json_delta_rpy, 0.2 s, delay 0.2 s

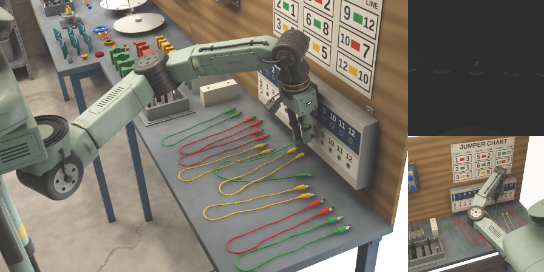R 815 -146 121, 18 -1 -98, -6 -100 0, 11. Base. Camera 177 -955 829, 34 75 -56, 88 -46 -9

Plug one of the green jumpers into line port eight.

{"arm": {"position": {"x": -4.2, "y": 0.6, "z": 0.9}, "rotation": {"roll": 0.2, "pitch": 0.7, "yaw": 0.4}, "grip": 0.00}, "base": {"forward": 0.5, "left": -0.1, "turn_left": 0.0}}
